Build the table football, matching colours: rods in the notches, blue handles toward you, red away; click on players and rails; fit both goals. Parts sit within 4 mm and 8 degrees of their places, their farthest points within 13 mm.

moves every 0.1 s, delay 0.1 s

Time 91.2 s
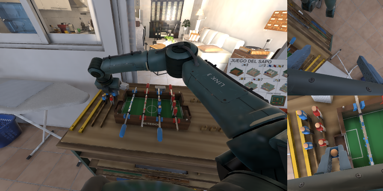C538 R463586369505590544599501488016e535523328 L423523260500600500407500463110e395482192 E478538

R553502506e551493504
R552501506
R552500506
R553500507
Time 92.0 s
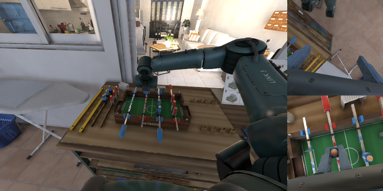C538 R508587374505590544599501488016e577522324 L423523260500600500407500463110e395482192 E478538

R537500504
R526500503500499500500
R513500502
hold
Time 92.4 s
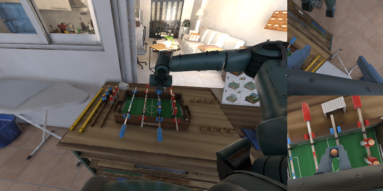C538 R523587376504590544599501489016e587524320 L423523260500600500407500463110e395482192 E478538

hold
hold
hold
R500501500
R499504501499501499500
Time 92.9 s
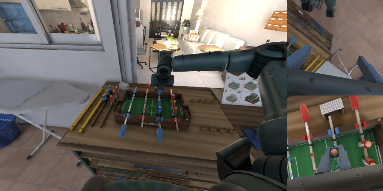C538 R523587376504590544599501489016e587524320 L423523260500600500407500463110e395482192 E478538

R499512501
R500520500
R501522499
R500520500
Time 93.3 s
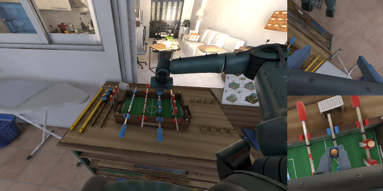C538 R523593376506590543599499488016e586526321 L423523260500600500407500463110e395482192 E478538

R500517500
R500515500
R500513500
R500516499e497503502
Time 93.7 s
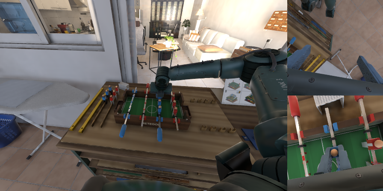C538 R523599377505590544599500488016e585528322 L423523260500600500407500463110e395482192 E478538

R500517499
R500515499
R501509499
R501502499
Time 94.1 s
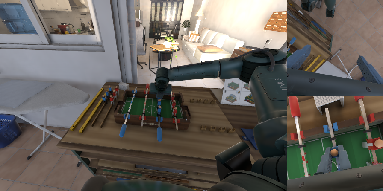C538 R523599377505590544599500488016e585528323 L423523260500600500407500463110e395482193 E478538

R501501499
hold
hold
hold
R501501499499500500514
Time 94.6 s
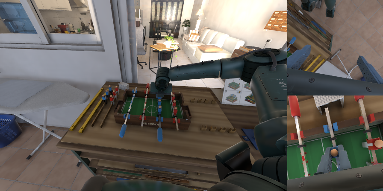C538 R523599377505590544599500488016e585528322 L423523260500600500407500463110e395482192 E478538

hold
hold
hold
R499497500
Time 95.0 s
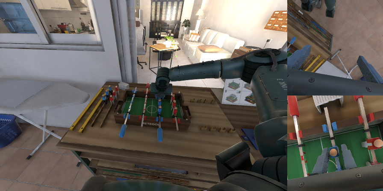C538 R523599376505590543599500488030e585528322 L423523260500600500407500463110e395482192 E478538

R499487500
R499475500
R493463500
R484458501499500500500e490481501
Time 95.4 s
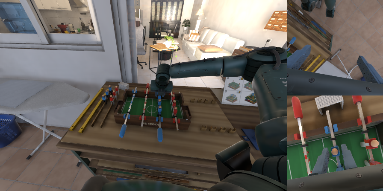C538 R523592376505590543599500488030e586525321 L423523260500600500407500463110e395482192 E478538

R469469501498500500500e474482508
R456485501498500500500e462489513
R449499501498500500500e454496515
R447506501498500501500e451501514
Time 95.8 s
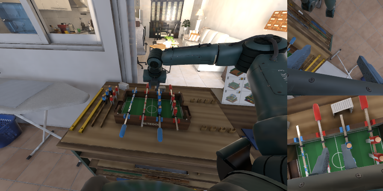C538 R508581376505591541599500489030e571519326 L423523260500600500407500463110e395482192 E478538

R447509501498500501500e450504511
R447510501
R448509501498500500500
R448509501
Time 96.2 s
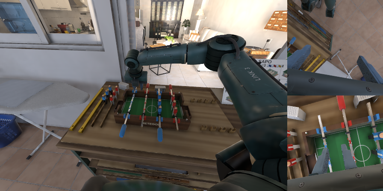C538 R485584377505592538599500488030e548522329 L423523260500600500407500463110e395482192 E478538

R447509501498500501500
R448509501e445512492
R450509501499500501500
R453509501499500500500
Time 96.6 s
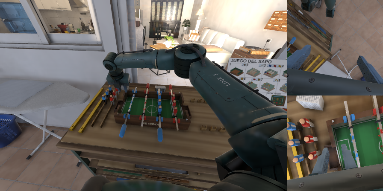C538 R462588377505594535599500488030e524528326 L423523260499600500407500463110e395482192 E478538

R463508501499500500500
R475506501
R488503502500500501500
hold
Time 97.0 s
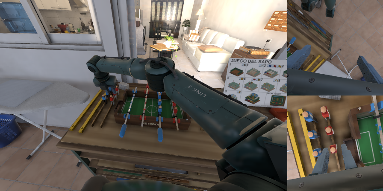C538 R448591377505594533599499488030e509535319 L423523260500600500407500463110e395482192 E478538

R500500501
hold
R500501500
R500507501
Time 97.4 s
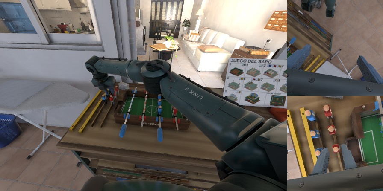C538 R447592377504594533599500488030e509535319 L423523260500600500407500463110e395482192 E478538

R500515500501501500500
R500520500
R500522500
R500519500
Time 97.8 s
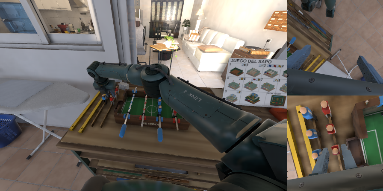C538 R447599378504594534599500487030e508539319 L423523260500600500407500463110e395482192 E478538

R500514500
R500507500
hold
R500500500
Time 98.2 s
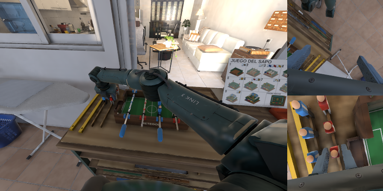C538 R447603378504594534599500487030e508541319 L423523260500600500407500463110e395482192 E478538

hold
R500500500500500500470
hold
hold
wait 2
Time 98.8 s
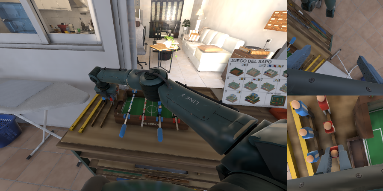C538 R447603378504594534599500487016e508541319 L423523260500600500407500463110e395482192 E478538

hold
R500498500
R500487500
R502475499
R510465494e521470511
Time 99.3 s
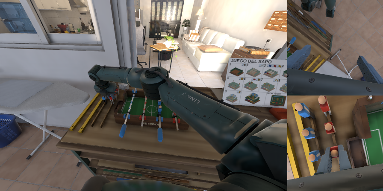C538 R448598377504594534599500487016e509538320 L423523260500600500407500463110e395482192 E478538

R521462490
R533472484
R542485478499499500500
R548495475
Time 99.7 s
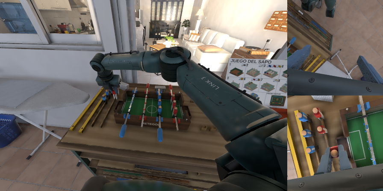C538 R463586369504594535599501488016e529525327 L423523260500600500407500463110e395482192 E478538

R550500475e557484507
R550502474
R549502474
R549502475
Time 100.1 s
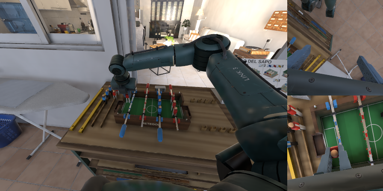C538 R482586360504594535599501488016e553520329 L423523260500600500407500463110e395482192 E478538

R546503476
R537503481
R527503486
R515502493499499499500
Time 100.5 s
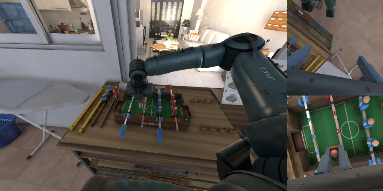C538 R499587351504594534599500488016e569519326 L423523260500600500407500463110e395482192 E478538

hold
R500501500500500500500
hold
hold
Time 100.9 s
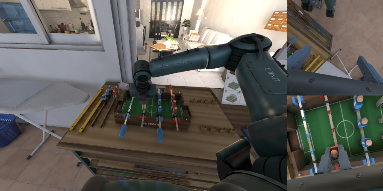C538 R499587351504594534599500489016e570520326 L423523260500600500407500463110e395482192 E478538

R501501501501500500500e500497499
R502502502502500500500
R501501502
R500502501
